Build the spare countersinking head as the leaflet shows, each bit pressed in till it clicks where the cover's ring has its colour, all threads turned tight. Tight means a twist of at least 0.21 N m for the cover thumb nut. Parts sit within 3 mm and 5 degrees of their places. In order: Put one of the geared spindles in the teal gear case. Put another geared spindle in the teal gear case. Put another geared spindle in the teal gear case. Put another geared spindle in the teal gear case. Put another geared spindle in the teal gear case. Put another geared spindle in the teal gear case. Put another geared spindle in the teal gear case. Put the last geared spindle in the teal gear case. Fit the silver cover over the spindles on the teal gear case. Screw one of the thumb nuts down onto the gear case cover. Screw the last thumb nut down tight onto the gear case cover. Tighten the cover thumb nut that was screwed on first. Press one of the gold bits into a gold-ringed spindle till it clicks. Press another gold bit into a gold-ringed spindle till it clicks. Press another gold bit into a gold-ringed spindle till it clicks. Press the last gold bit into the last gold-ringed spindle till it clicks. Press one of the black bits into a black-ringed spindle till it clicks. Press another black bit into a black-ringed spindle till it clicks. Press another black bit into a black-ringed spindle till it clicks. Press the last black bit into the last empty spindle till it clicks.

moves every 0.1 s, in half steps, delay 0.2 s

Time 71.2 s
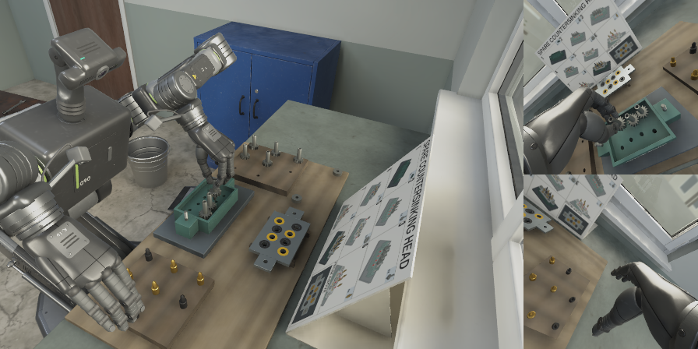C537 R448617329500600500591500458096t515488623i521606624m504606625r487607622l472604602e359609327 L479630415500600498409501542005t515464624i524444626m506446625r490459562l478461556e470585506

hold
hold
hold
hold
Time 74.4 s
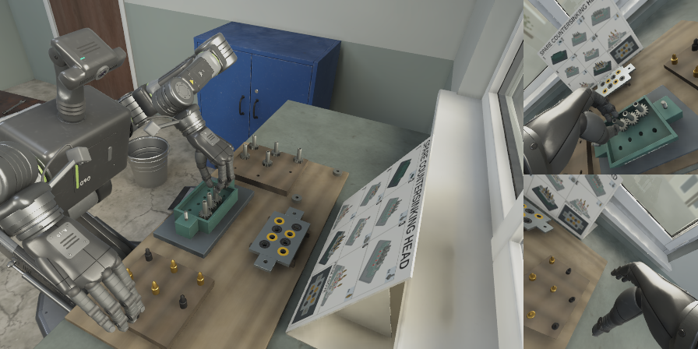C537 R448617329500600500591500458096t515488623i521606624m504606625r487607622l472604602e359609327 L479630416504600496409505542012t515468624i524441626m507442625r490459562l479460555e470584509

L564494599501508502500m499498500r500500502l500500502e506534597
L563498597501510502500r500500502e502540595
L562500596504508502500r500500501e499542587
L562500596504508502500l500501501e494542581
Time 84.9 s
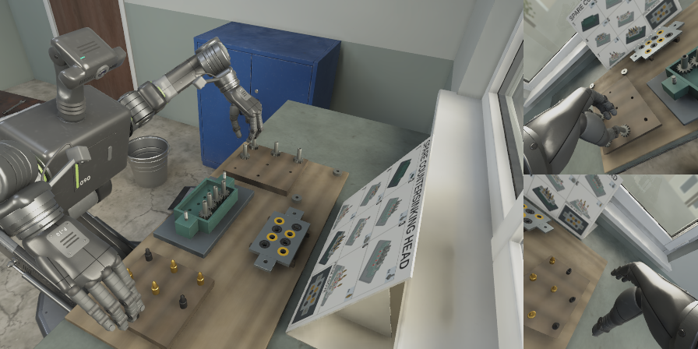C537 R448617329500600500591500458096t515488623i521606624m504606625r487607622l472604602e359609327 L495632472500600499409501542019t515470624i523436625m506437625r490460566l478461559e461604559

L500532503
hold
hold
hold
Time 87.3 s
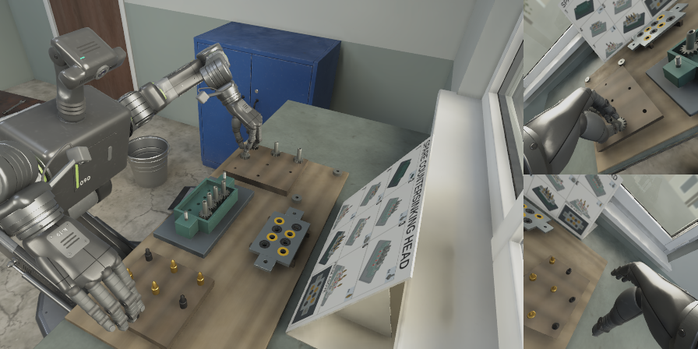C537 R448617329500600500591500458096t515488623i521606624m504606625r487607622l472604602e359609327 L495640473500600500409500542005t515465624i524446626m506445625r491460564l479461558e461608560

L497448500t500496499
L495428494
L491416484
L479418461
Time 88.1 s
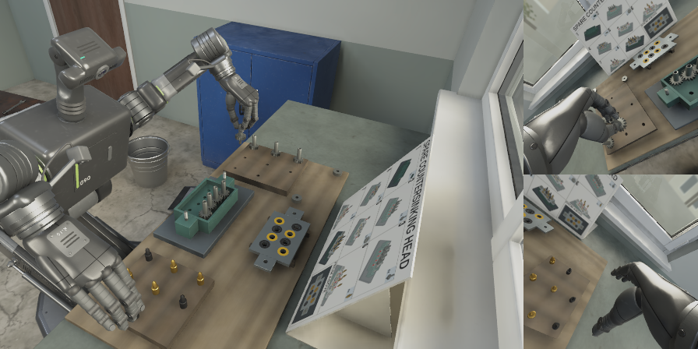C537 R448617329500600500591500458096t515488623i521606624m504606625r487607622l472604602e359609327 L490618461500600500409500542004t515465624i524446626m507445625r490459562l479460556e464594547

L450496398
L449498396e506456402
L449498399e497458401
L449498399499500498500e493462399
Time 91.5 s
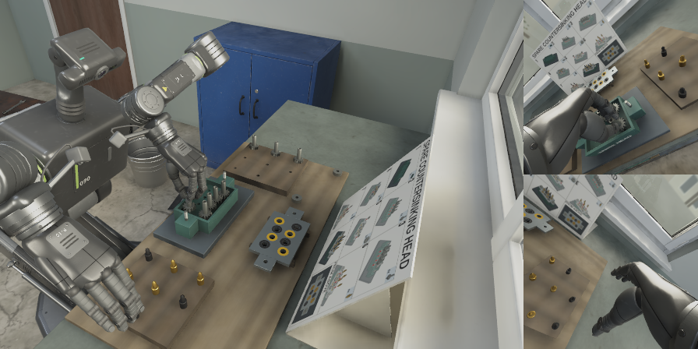C537 R448618329500600500591500458096t515488623i521606624m504606625r487607622l472604602e359609327 L464635407502600498409503542004t514465624i524446626m507445625r490459561l479460556e466581494

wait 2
Lt500498500i500501500m500501500
L498496501t500499500i500499500m500500501
Lt500501500m500499500
L500492503t500502500i500498500m500498500
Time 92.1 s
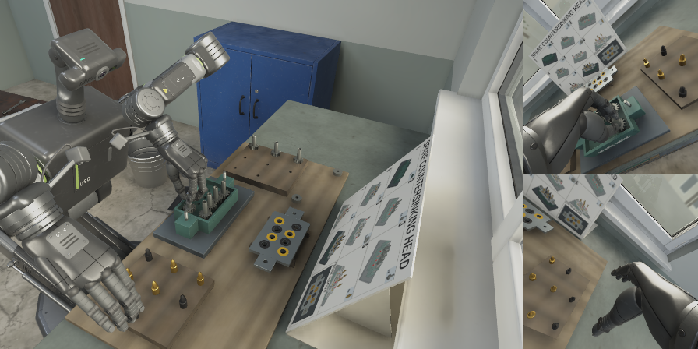C537 R448618329500600500591500458096t515488623i521606624m504606625r487607622l472604602e359609327 L465635407502600497409503542005t514465625i524446626m507445626r490459561l479460556e466581494

L499470506t500503500i500498500m500497499
L502450513t500503500i500497500m500497500
L518454546t500505500i500492500m500493500r500500502l500500501
L537472582t501503500l500500502e515504585
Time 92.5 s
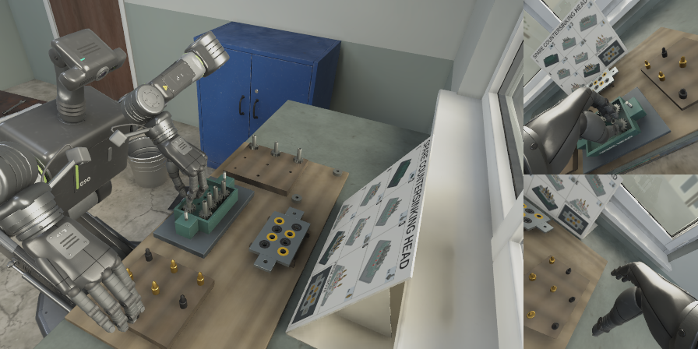C537 R448618329500600500591500458096t515488623i521606624m504606625r487607622l472604602e359609327 L465631407502600497409503542011t514468625i524443626m507442625r490459561l479460556e465580495

L549488605501502502500r500501503e519516608
L551494611t501500500r500500502l500500502e516524614
L552500613r500500502e513536614
L551500611e505540612
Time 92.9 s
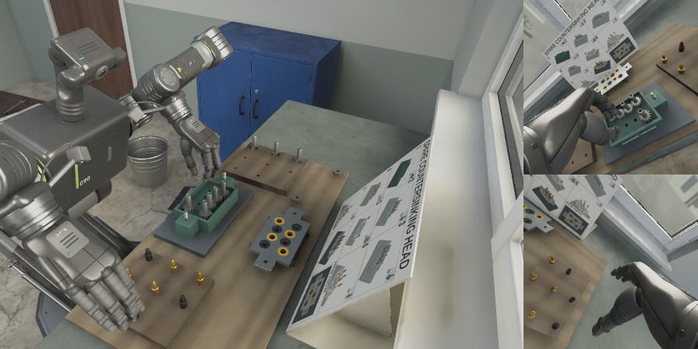C537 R448618329500600500591500458096t515488623i521606624m504606625r487607622l472604602e359609327 L473627425502600498410503543020t515471625i524436626m507436625r490460564l478460558e468583515

L549500612501502502500l501501501e497544611
L549498612
L551498611503502500500
L551500611r500500501
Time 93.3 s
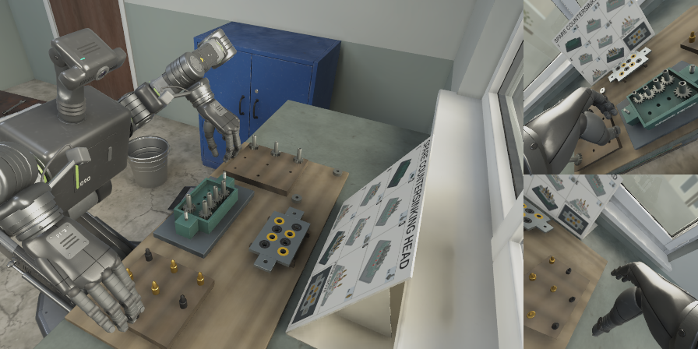C537 R448617329500600500591500458096t515488623i521606624m504606625r487607622l472604602e359609327 L484627449501600498410502544020t515471625i524436626m507436625r490459565l479461559e467591538

L552500613
L552498613501500502500e466556586
L551500611e462550574
L547504606501502502500
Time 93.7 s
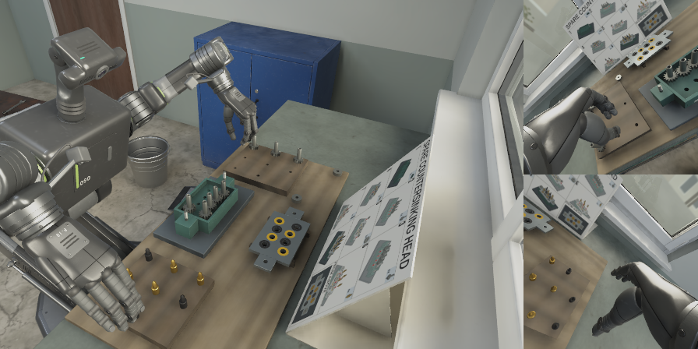C537 R448618329500600500591500458096t515488623i521606624m504606625r487607622l472604602e359609327 L493628469501600499410501544020t515471625i524436626m507436625r490460566l479461559e462603556

L537530585
L525554558
L513562528503500500500
L504548509
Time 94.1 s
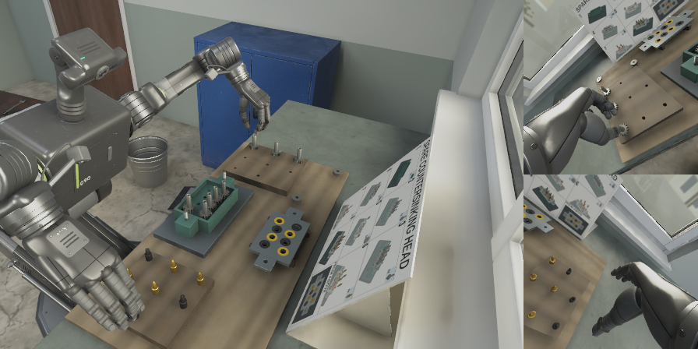C537 R448617329500600500591500458096t515488623i521606624m504606625r487607622l472604602e359609327 L501633486500600499411500545020t515471625i524436626m507436625r490459566l479461559e456614567

L498528501
hold
hold
hold
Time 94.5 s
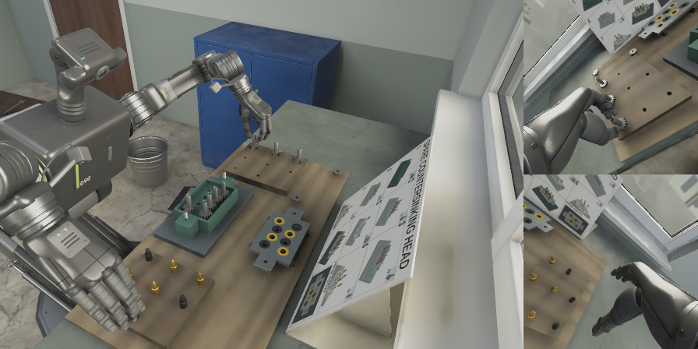C537 R448617329500600500591500458096t515488623i521606624m504606625r487607622l472604602e359609327 L501640487500600500411500545020t515471625i524436626m507436625r490459566l479461559e455617569

hold
hold
L499498498
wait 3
L497498500t500493500i500507500m500505500
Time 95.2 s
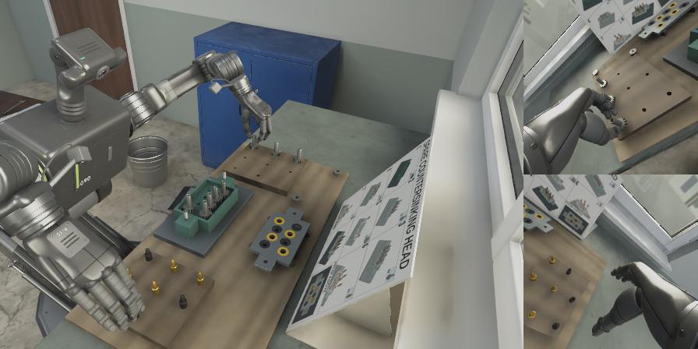C537 R448617329500600500591500458096t515488623i521606624m504606625r487607622l472604602e359609327 L502640487500600500411500545020t515471625i524436626m507436625r490459566l479461559e455617569

L497500500
Lt500493500i500507500m500505500
Lt500494499i500508499m500506499
Lt500498499i500507499m500506500
Lt500498499i499503499m499501500
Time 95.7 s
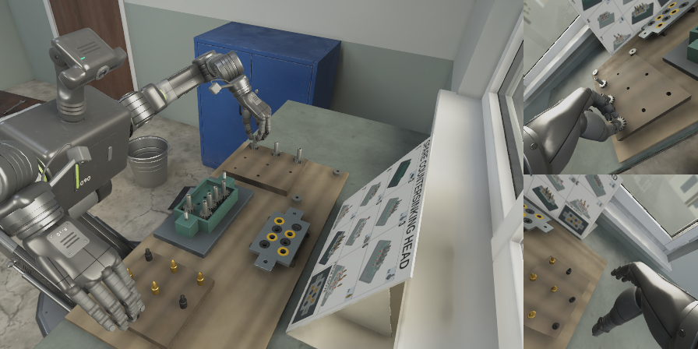C537 R448617329500600500591500458096t515488623i521606624m504606625r487607622l472604602e359609327 L501641486500600500411500545006t515464625i524444626m507442625r490459566l479461559e455617569

Lt501494498i499501499m499501499r500500499l500500499
Lr500500497l500500498
hold
L498496501t500495499i499502499m500502499r500500497l500499498
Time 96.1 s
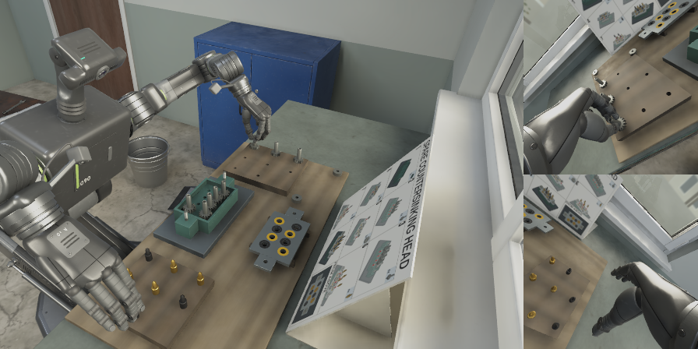C537 R448617329500600500591500458096t515488623i521606624m504606625r487607622l472604602e359609327 L501641486500600500411500545004t515463624i524446626m506443625r490460565l479461558e455617569

L498490501
L498480501
L497464500
L497448500
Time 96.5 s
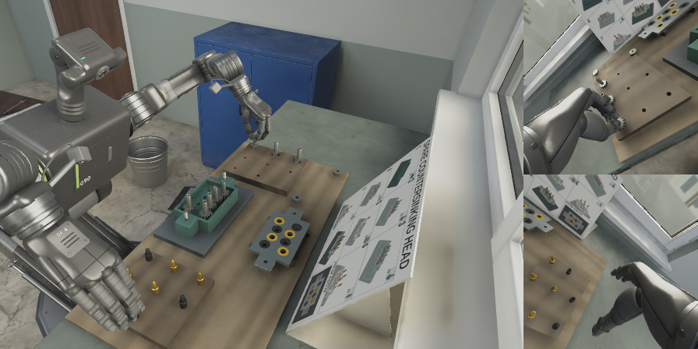C537 R449617329500600500591500458096t515488623i521606624m504606625r487607622l472604602e359609327 L501639487500600500411500545004t515463624i524445625m506443625r490460562l478460556e455617569

L495428496e505464484
L491416487
L480416462
L470430435499498498500e533452444
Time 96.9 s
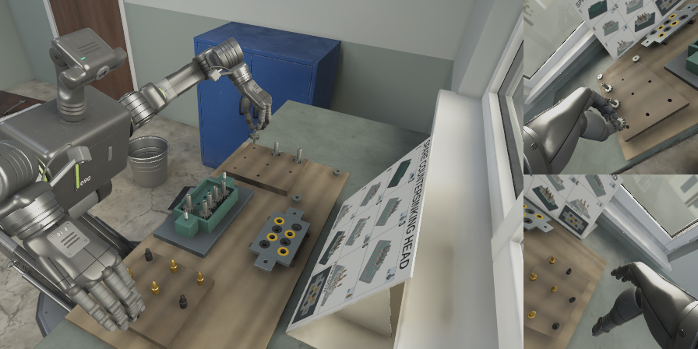C537 R449617329500600500591500458096t515488623i521606624m504606625r487607622l472604602e359609327 L501627486500600500411500545004t515463625i524445625m506443625r490460562l478460556e457610566

L461456415e536452434
L455478404e533452429
L452492399e527450428
L452498399e526452420
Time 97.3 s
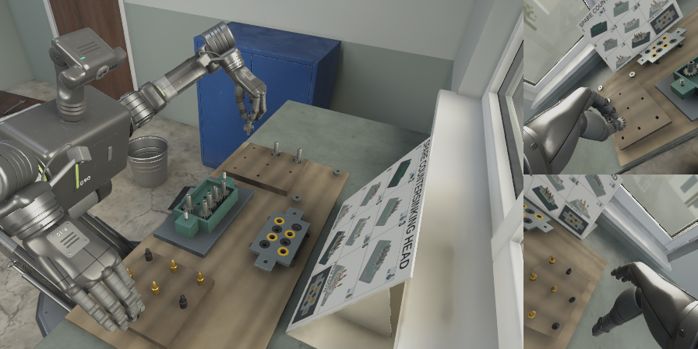C537 R449617329500600500591500458096t515488623i521606624m504606625r487607622l472604602e359609327 L494617470500600500410500544004t515463625i524445625m506443625r490460562l478460556e463600554

L452498399497498500500e520452419
L452498399e515454412
L453498398e512456407
L453498398499500498500e507458401
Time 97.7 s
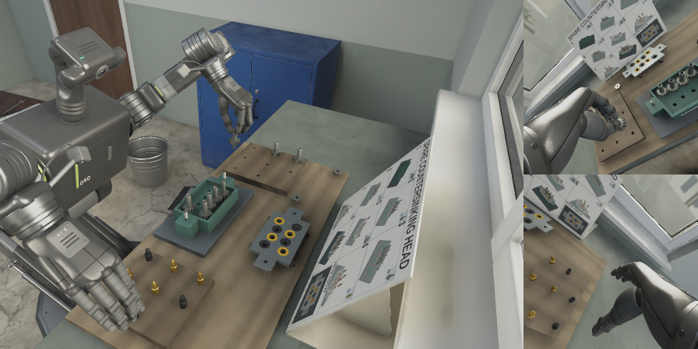C537 R448618329500600500591500458096t515488623i521606624m504606625r487607622l472604602e359609327 L485617450500600499410501543004t515463625i524445625m506443625r490460562l478460556e467591538

L453496398e502460400
L452498399e496466396
L453498401497498500500e492472397
L454504405e489478399
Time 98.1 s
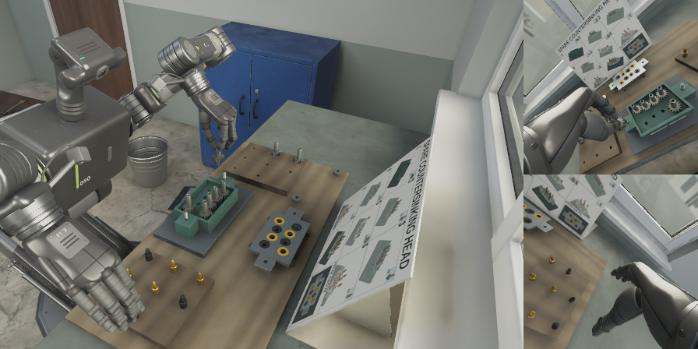C537 R448618329500600500591500458096t515488623i521606624m504606625r487607622l472604602e359609327 L477617429501600499410501543004t515463625i524445625m506443625r490460562l478460556e468583518

L462528424t499496499i500502500r500499499l501500499e493492419
L472552448
L487560475
L497546492
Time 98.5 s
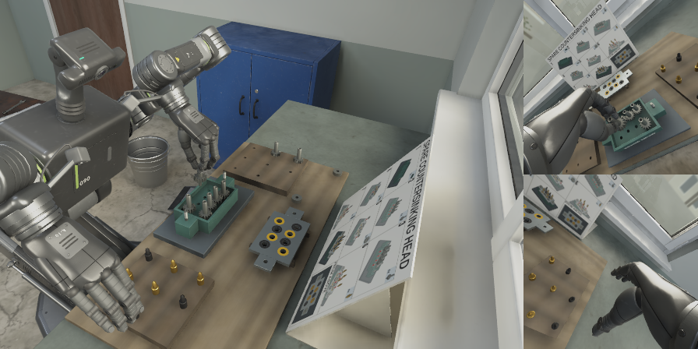C537 R448618329500600500591500458096t515488623i521606624m504606625r487607622l472604602e359609327 L469623413501600498409502542004t514463625i524445626m506443625r490459562l479460556e467581502

L500528503
L498510504
hold
hold
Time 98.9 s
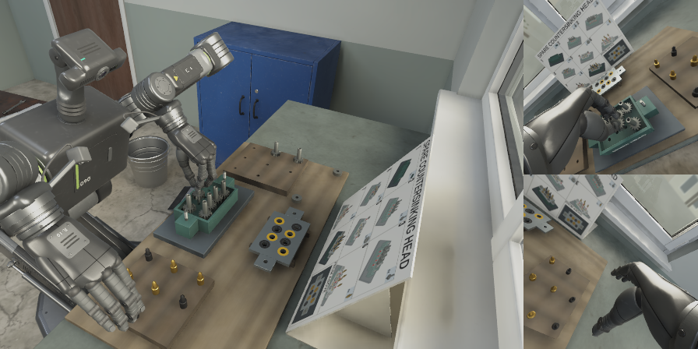C537 R448617329500600500591500458096t515488623i521606624m504606625r487607622l472604602e359609327 L469630412501600498409502542004t514463625i524445626m506443625r490459562l479460556e468583500

L500498503
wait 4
L499498506
hold
hold
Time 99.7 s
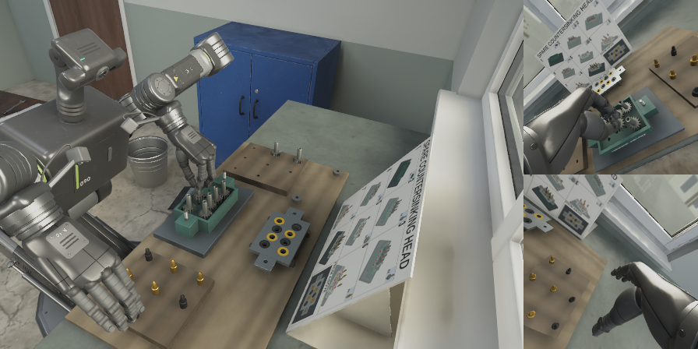C537 R448618329500600500591500458096t515488623i521606624m504606625r487607622l472604602e359609327 L469630412501600498409502542004t514463625i524445626m506443625r490459562l479460556e468583501

hold
L498498501499512498500
L497500500499524498500
L497502500500522500500
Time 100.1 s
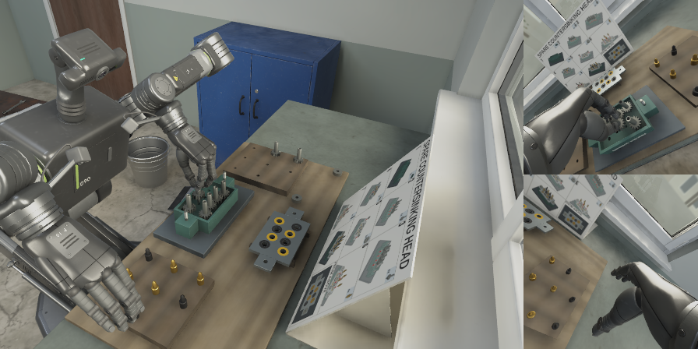C537 R448618329500600500591500458096t515488623i521606624m504606625r487607622l472604602e359609327 L469630412501600498410502543004t514463625i524445626m506443625r490459562l479460556e469583501

L498502501
L498504501
L498508504t501496499i499503499
L497514507493500497500
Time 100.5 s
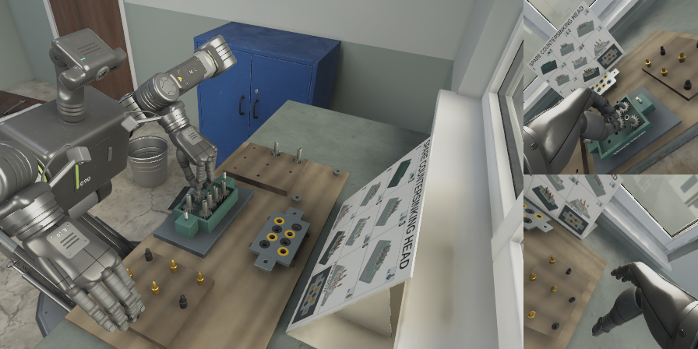C537 R448618329500600500591500458096t515488623i521606624m504606625r487607622l472604602e359609327 L469631412501600498415502553004t514463625i524445626m506443625r490459562l479460556e470585503

L496516508489500495500e504504512
L496518508e503502510
L496516505
hold
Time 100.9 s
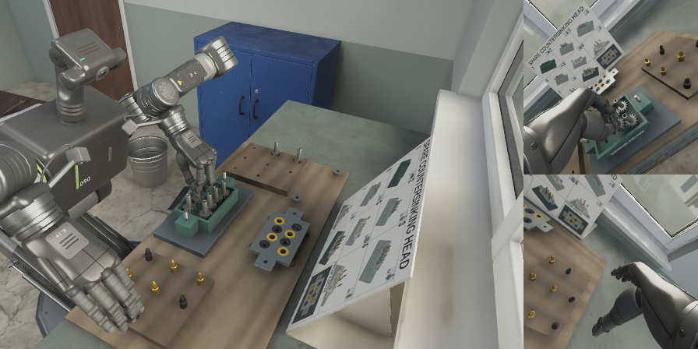C537 R448617329500600500591500458096t515488623i521606624m504606625r487607622l472604602e359609327 L468634412503600494415506553004t514463625i524445626m506443625r490459562l479460556e471586505

hold
L500498503
hold
hold
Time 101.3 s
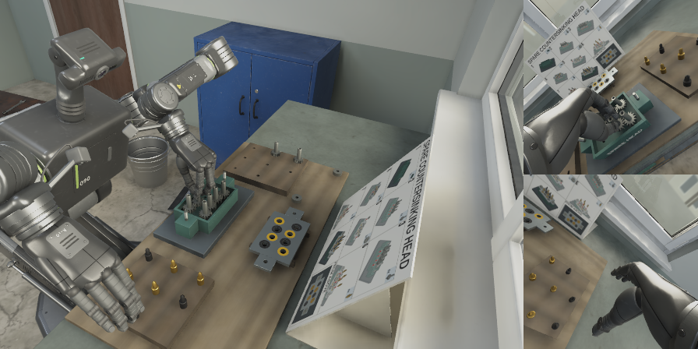C537 R448618329500600500591500458096t515488623i521606624m504606625r487607622l472604602e359609327 L468636412503600493415506553004t514463625i524446626m506443625r490459562l479460556e471587505

hold
Lt500498500i500501500m500501500
Lt500501500i500499500m500499500
L500496503
L500492503t500502500i500498500m500498500
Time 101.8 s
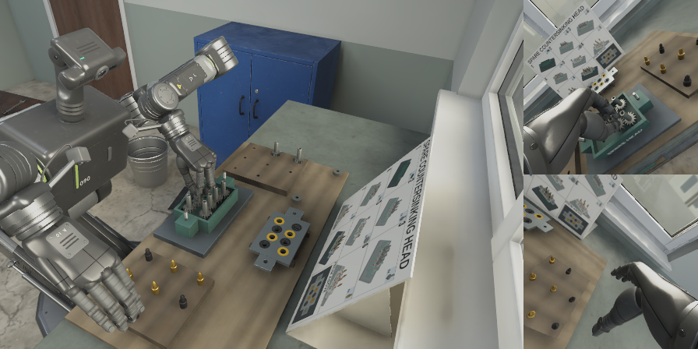C537 R448618329500600500591500458096t515488623i521606624m504606625r487607622l472604602e359609327 L468636412503600493415506553005t514463625i524445626m506442625r490459562l479460556e471587505

L500472503t500502500i500498500m500497500
L504452509t500503500i500496500m500496500
L525452534t501506500i500492500m500493500r500500502l500500502
L547468565503500500500m500496500
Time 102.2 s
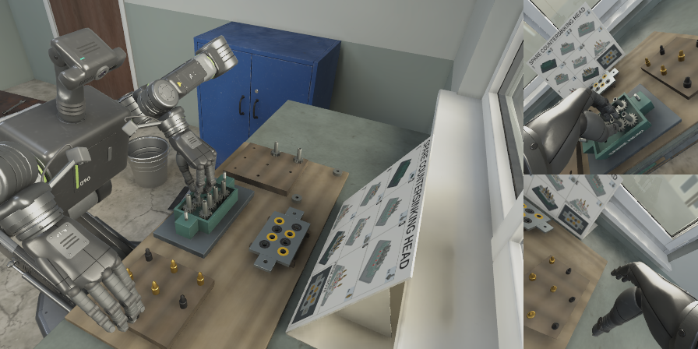C537 R448618329500600500591500458096t515488623i521606624m504606625r487607622l472604602e359609327 L469631413503600493415506553010t514466625i524443626m506439625r490459562l479460556e470585506

L566486588i500496499m500499500e509524590
L571494594501498502500r500500502l500500502e505528595
L572498596501498502500
L569498596503500500500
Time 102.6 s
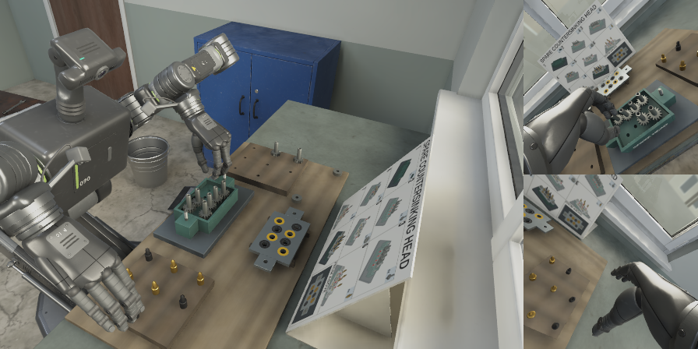C537 R449617329500600500591500458096t515488623i521606624m504606625r487607622l472604602e359609327 L482627430503600494415505552020t515471625i524436625m506436625r490459564l479460558e471589521

L569500596504500502500r500501501l500501501
L571500594e489538577
L571498594503498500500
L570498593503500500500
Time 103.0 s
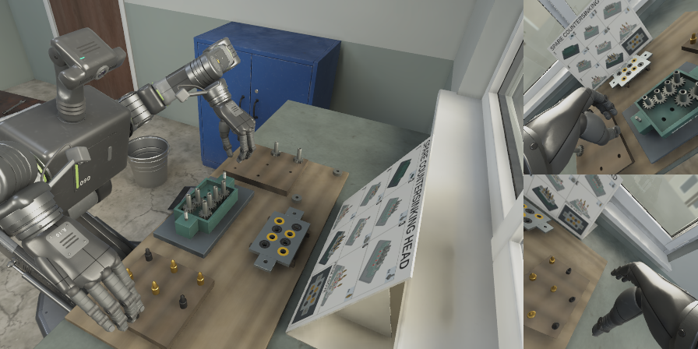C537 R448618329500600500591500458096t515488623i521606624m504606625r487607622l472604602e359609327 L494628446501600496415503552020t515471625i524436625m506436625r490460566l478461559e471597539

L571498594503500500500
L571500594503500500500
L570502593503498500500e481530546
L566508588503498500500e481526541
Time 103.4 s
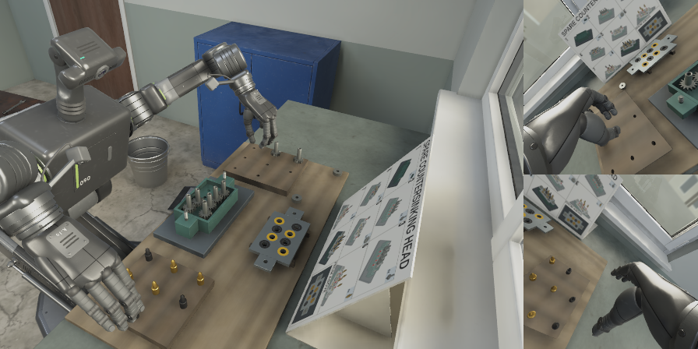C537 R448617329500600500591500458096t515488623i521606624m504606625r487607622l472604602e359609327 L508628464501600498415502552020t515471625i524436625m506436625r490460566l478461560e467605551

L549530568503498500500
L532554544503500500500
L512560521503500500500
L503548508
